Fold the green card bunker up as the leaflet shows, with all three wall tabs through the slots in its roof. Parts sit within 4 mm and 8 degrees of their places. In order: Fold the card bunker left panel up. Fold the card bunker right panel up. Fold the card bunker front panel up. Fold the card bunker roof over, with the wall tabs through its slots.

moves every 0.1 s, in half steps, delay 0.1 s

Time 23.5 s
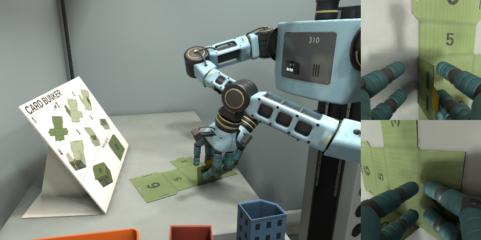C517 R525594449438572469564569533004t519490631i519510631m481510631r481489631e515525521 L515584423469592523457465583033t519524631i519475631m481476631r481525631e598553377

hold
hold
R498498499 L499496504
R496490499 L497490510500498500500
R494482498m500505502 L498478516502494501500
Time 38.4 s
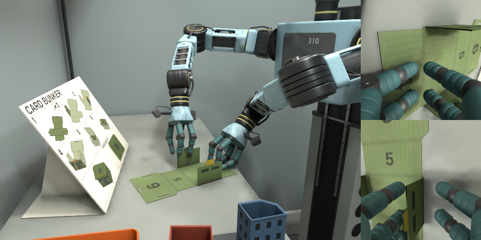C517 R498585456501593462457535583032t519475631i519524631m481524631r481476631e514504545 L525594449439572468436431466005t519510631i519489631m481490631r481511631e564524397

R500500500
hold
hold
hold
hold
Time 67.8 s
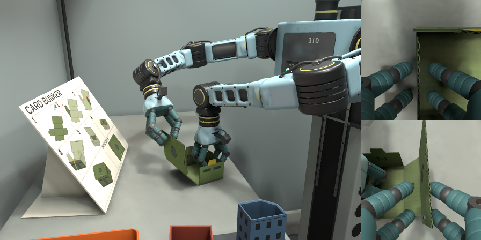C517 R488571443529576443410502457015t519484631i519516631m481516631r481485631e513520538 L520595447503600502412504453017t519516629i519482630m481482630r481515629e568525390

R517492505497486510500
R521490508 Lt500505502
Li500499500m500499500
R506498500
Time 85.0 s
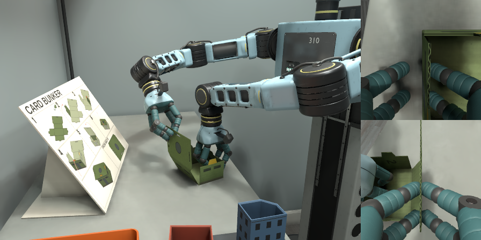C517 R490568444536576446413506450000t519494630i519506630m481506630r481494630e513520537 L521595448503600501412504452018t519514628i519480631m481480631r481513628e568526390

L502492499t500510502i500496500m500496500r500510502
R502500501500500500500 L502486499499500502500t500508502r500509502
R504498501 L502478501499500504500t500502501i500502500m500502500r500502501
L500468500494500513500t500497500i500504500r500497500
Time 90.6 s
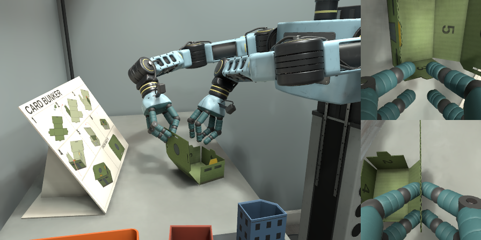C517 R489569443536576447413507451000t518494630i519506630m481506630r481494630e513520535 L512576460459588476423453457011t519513631i519486631m481487631r481515631e561514402

L460522545r500496500
L469534522t500499500i500501500m500501500r500499500
Rt501514493 L481538503t500499500i500501500m500501500r500499500
L488534490
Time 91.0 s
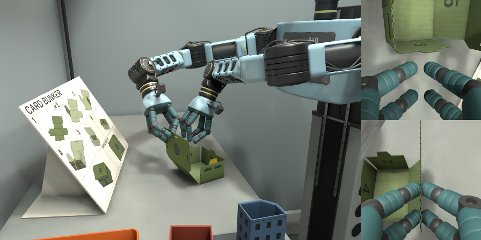C517 R489569443536576446413507451000t518494630i519506630m481506630r481494630e513520535 L505580467459588476423453457006t519511631i519488631m481489631r481512631e559517412

L497526489
L501516488
L505506489i500499500m500499500r500501500
L505502489i500501500m500501500r500499500
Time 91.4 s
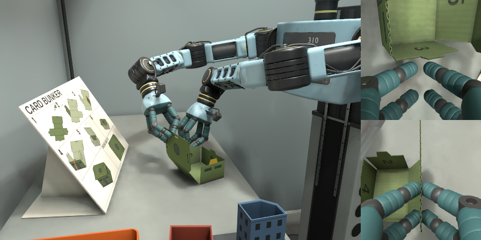C517 R489569443536576447413507451000t519494630i519506630m481506630r481494630e513520535 L504584466459588476423452457005t519510631i519489631m481490630r481511631e559519412

L505500491
L504500493i500501500m500501500r500499500
Lt500499500
Lt500500501m500499500
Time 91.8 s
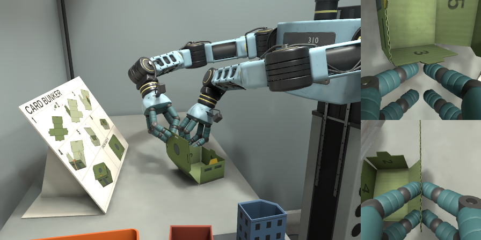C517 R489569443536576447413507451000t519494630i519506630m481506630r481494630e513520535 L504584465459588476424452457005t519510631i519490631m481490630r481511631e560519411

Lt500501500
Lt500501500m500499501
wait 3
L505498497
hold
hold
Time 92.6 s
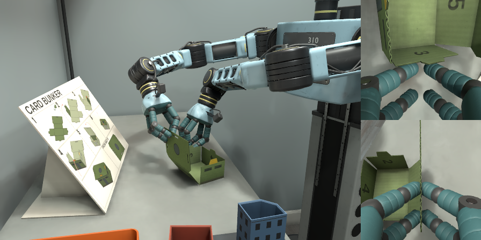C517 R489569443536576447413507451000t519494630i519506630m481506630r481494630e513520535 L504584465459588476424452457005t519511631i519490631m481489631r481511631e560519411

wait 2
L500498500
L499494504
L500482508
L502468509
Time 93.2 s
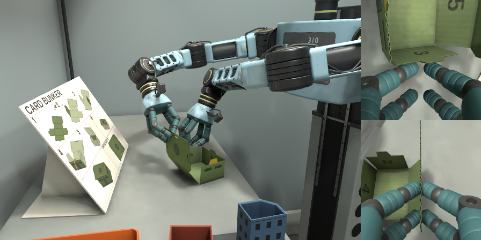C517 R489569443536576447413507451000t519494630i519506630m481506630r481494630e513520535 L504584464459588476423452457005t519511631i519490631m481489631r481511631e560519410

L508454500
L518448486
L532454459
L546462434e518472422
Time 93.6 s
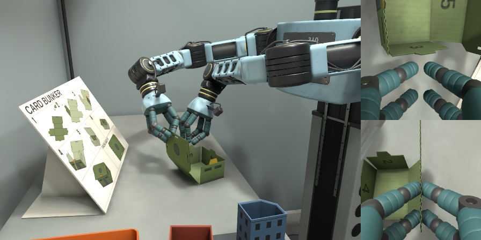C517 R489569443536576446413507451000t519494630i519506630m481506630r481494630e513520535 L505579465459588476423452457005t519511631i519490631m481489631r481511631e559516410

L556476410e527472404
Re499496496 L563488393e537478390
L568496384
L568498382
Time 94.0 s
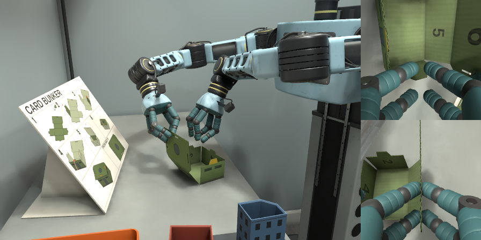C517 R489569443536576447413507451000t519494630i519506630m481506630r481494630e513520535 L512574454458588477424452457005t519511631i519490631m481489631r481511631e563512396

L566502381
L563506387
L556514397
L545522413
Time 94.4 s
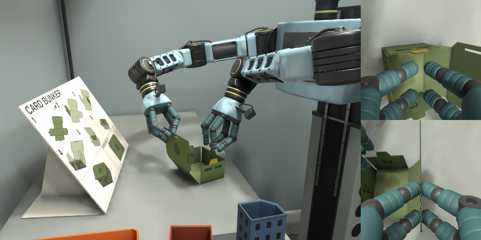C517 R489569443536576446413507451000t519494630i519506630m481506630r481494630e513520535 L522574436458588477424452457005t519511631i519490631m481489631r481511631e573511379

L530536438
L514544464
L506546487
L499540498
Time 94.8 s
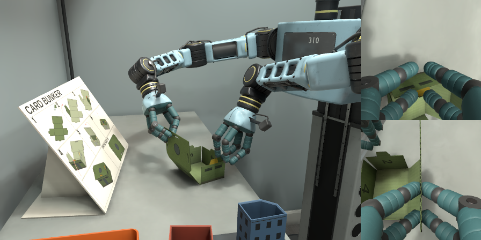C517 R489569443536576447413507451000t519494630i519506630m481506630r481494630e513520535 L528578424458588477424452457005t519511631i519490631m481489631r481511631e582512370

L496528505e492508506
Rt499515492 L498516508
L498506508
L497502510
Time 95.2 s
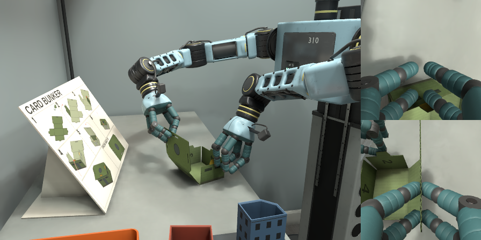C517 R489569443536576447413507451000t519494630i519506630m481506630r481494630e513520535 L527584424459588476424452457005t519511631i519490631m481489631r481511631e581514371

hold
L498500506
hold
hold
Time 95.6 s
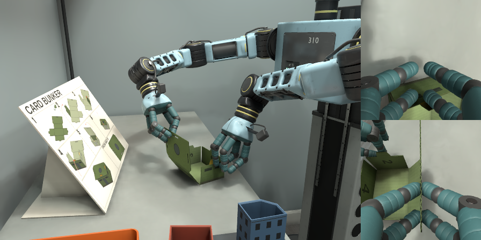C517 R489569443536576447413507451000t518494630i519506630m481506630r481494630e513520535 L527584425459588476424452457005t519511631i519490631m481489631r481511631e580515372

hold
L501498502
hold
L501498504
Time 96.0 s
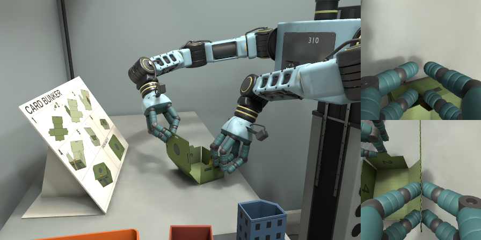C517 R489569443536576447413507451000t518494630i519506630m481506630r481494630e513520535 L527584426459588476424452457005t519511631i519490631m481489631r481511631e580515372

hold
hold
hold
hold
R502500501501500498500 L502500499t500512500i500488501m500488500r500512501
